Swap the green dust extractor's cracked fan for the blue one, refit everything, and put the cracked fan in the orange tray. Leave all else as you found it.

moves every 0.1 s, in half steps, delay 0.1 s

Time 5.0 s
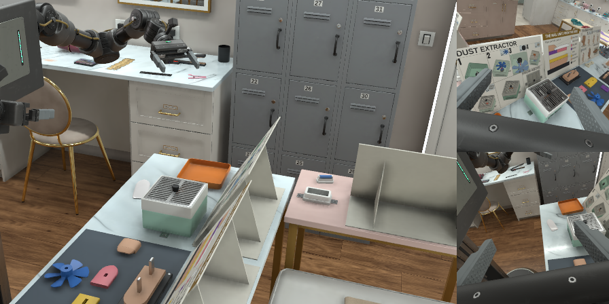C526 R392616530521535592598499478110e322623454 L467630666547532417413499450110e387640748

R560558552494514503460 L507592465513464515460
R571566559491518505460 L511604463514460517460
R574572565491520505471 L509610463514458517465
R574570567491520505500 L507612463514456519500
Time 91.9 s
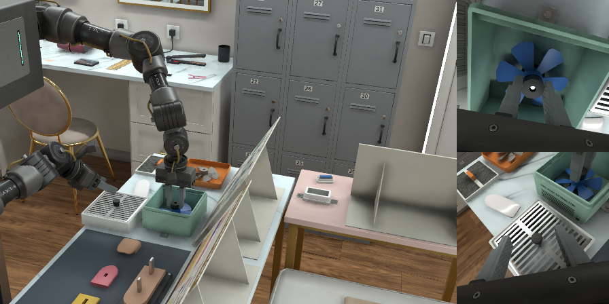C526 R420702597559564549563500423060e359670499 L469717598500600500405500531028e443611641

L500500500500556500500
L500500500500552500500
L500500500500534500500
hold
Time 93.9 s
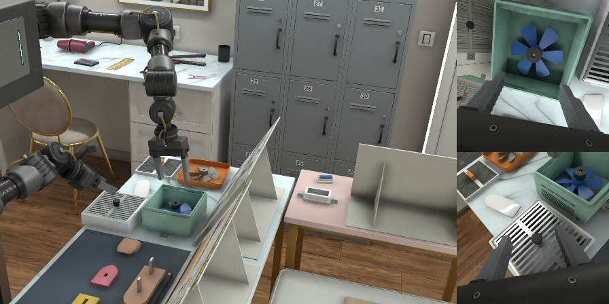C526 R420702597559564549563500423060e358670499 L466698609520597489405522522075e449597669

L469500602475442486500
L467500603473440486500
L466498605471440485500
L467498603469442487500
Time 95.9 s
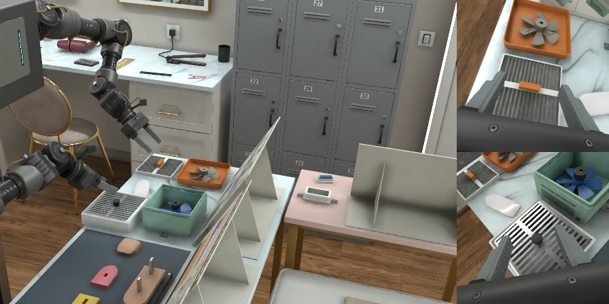C526 R420702598559564549563500423060e359671499 L444709682572567480472500404075e398626749

hold
L502504498500500500487
L512524495
L525546490
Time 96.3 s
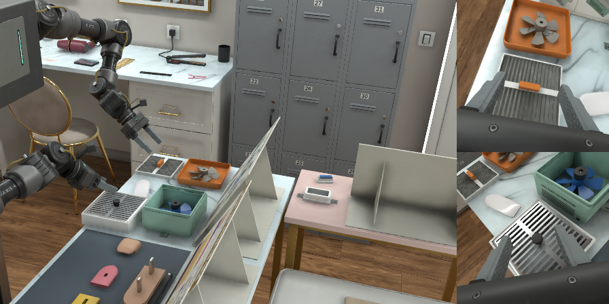C526 R420702598559564549563500423060e358670499 L444709682572567480472500404067e398626749

L527554490
L523552494
L510546497
L502540498
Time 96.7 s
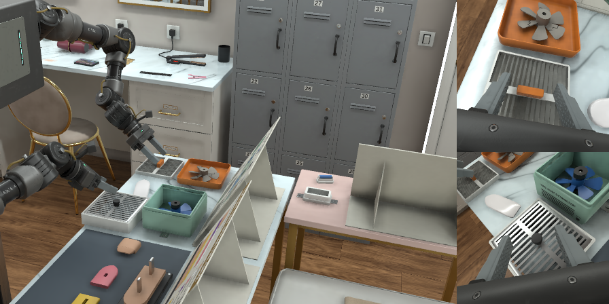C526 R420702598559564549563500423060e358670499 L449721680572567480472500404062e402633744

L500524500
hold
hold
L498500500500498500460
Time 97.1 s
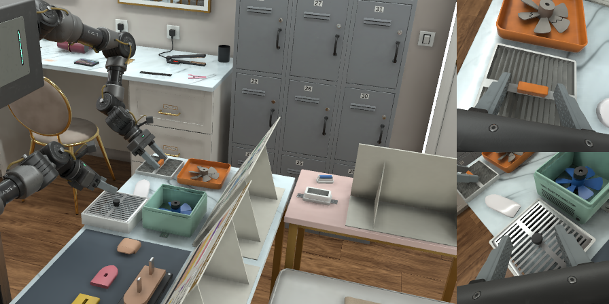C526 R420702598559564549563500423060e358670499 L449724680572567480472500404062e402635742

L498500500500498500460
L498500500500500500460
L500500500500500500460
L500500500500500500490
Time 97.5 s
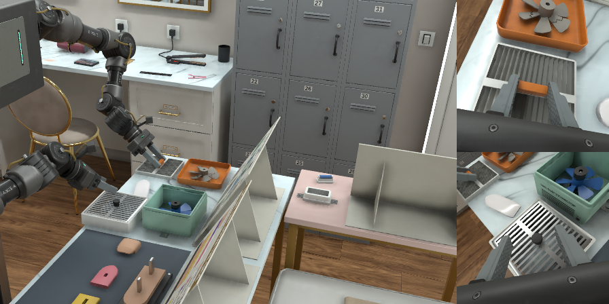C526 R420702598559564549563500423060e358670499 L449724680572567480473500404039e402635742

L500500498500500500490
L500500500500500500490
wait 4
L500468500
L500438500e498458522
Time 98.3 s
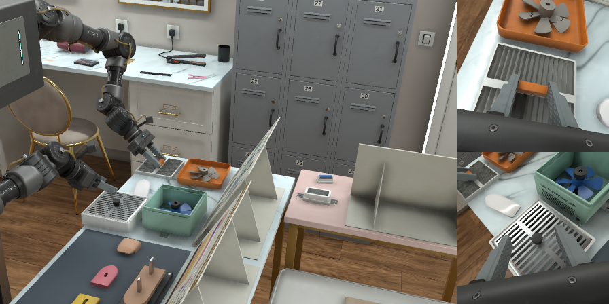C526 R420702598559564549563500423060e358670499 L449724680572567480473500404039e402635742

L500418500
L500418498
L503426492
L506440482
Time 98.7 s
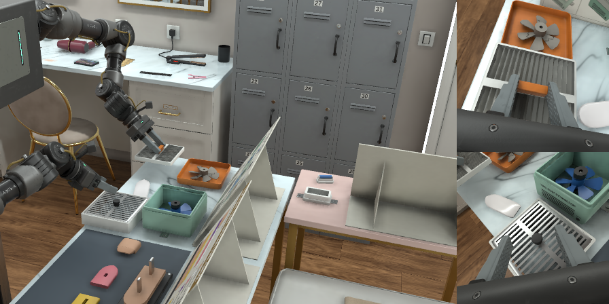C526 R420702598559564549563500423060e358670499 L449706680572567480473500404039e400624749

L509462467
L515478447
L521492424
L525498406e562542439
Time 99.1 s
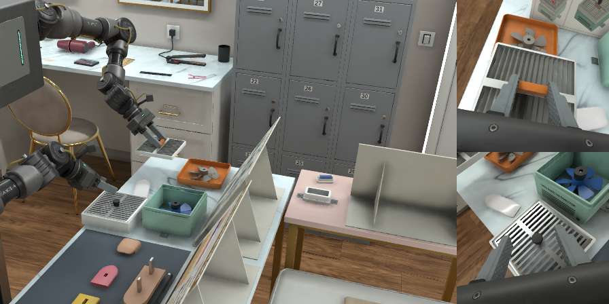C526 R420702598559564549563500423060e358670499 L451701672572567480473500404039e402624747

L528500394e571544424
L528498390
L528498390
L526500390
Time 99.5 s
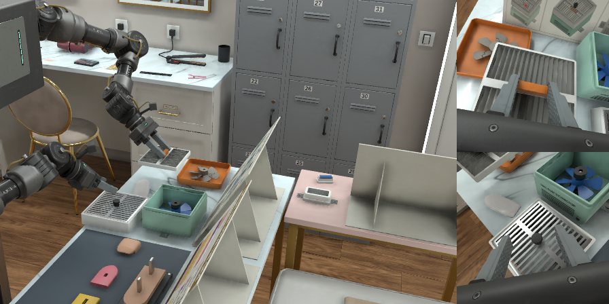C526 R420702598559564549563500423060e358670499 L457701648572567480473500404039e418635729

L526500388e545532420
L526500388e523554422
L526498392e501578420
L526500394
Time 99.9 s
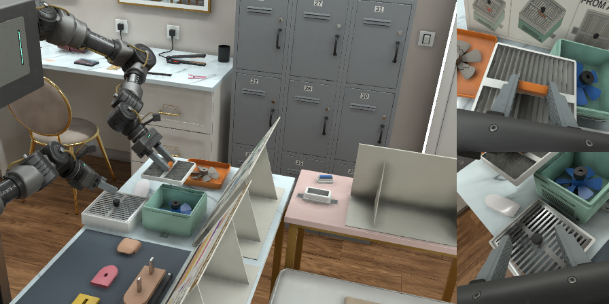C526 R420702598559564549563500423060e358670499 L463701628572566480473500404039e424641716

L526500394
L526498394
L525498406
L521500422
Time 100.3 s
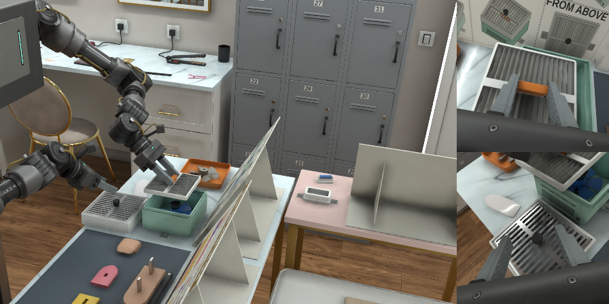C526 R420702598559564549563500423060e359671499 L469701605572567480473500404039e424657692

L513508449
L505518472500502500500
L503516492
hold
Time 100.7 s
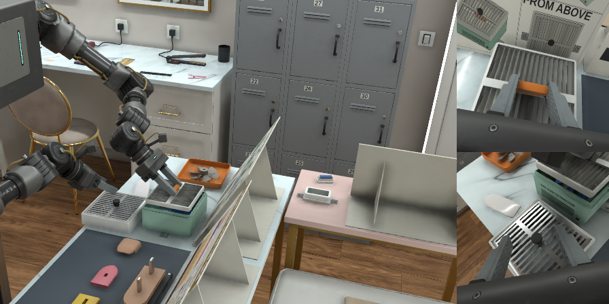C526 R420702598559564549563500423060e359671499 L471704597572567480473500404039e426657685

hold
hold
hold
hold
L498502500
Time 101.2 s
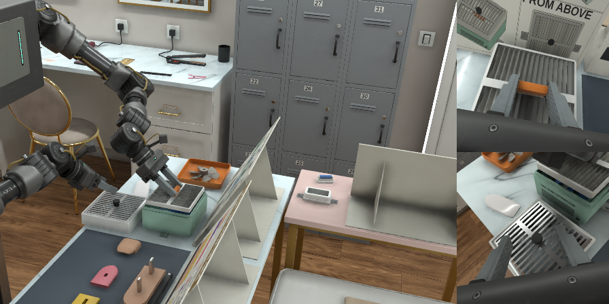C526 R420702598559564549563500423060e358671499 L471704597572567480473500404039e426657685

L498506500
L498510498
L498512498500498500500
L498512500
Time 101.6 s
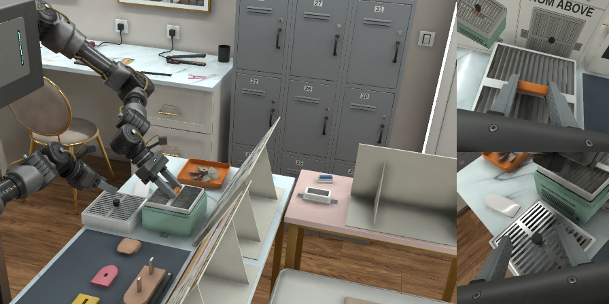C526 R420702598559564549563500423060e358671499 L470705597572567480473500404039e427656685

L500510500
L502508500
L500506500
hold
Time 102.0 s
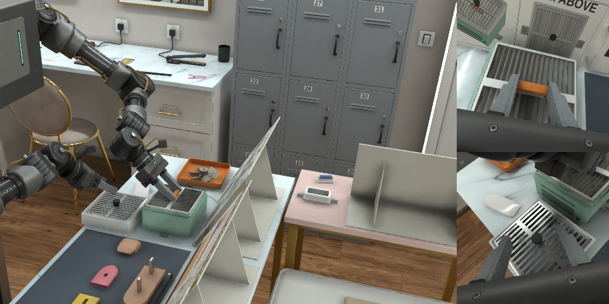C526 R420702598559564549563500423060e358671499 L470707597572567480473500404039e427656684

hold
L498502500500500500517
hold
hold
L500500500
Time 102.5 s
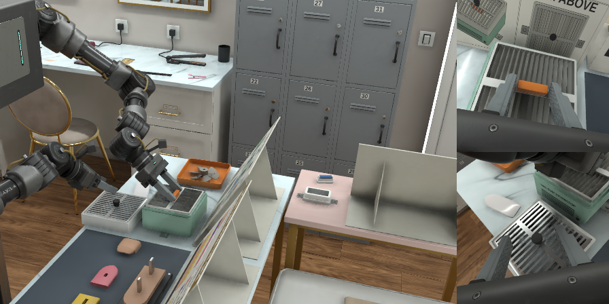C526 R420702598559564549563500423060e358671499 L470708597572567480473500404056e428655684

L500490500
L500464500500502500500
L500440500500504500500
L500430500500506500500
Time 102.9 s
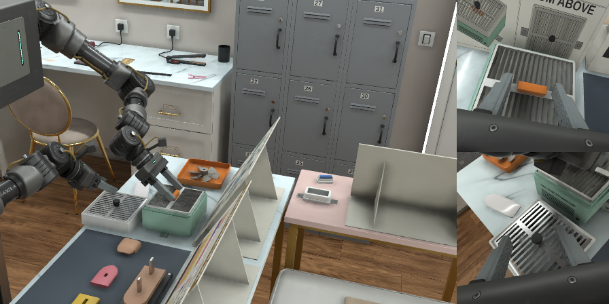C526 R420702598559564549563500423060e358671499 L470703597572567480472500404056e426657685

L499436508500506500534
L502448522500506500500
R504508502500500500484 L504464541500508500500
R517530514 L507480561500508500500
